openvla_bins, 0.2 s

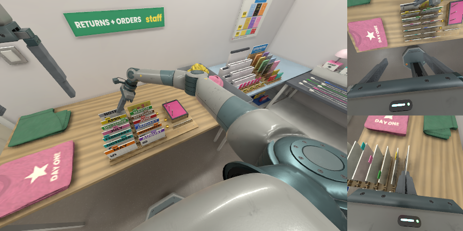R -351 -33 738, -55 73 41, -45 -67 59, 3. L -325 -37 273, 0 66 75, 89 -35 31, 128. Base. Camera 1460, 0 -66 -75

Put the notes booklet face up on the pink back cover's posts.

129 105 102 123 129 132 0 128 128 128 128 128 128 255 128 128 128
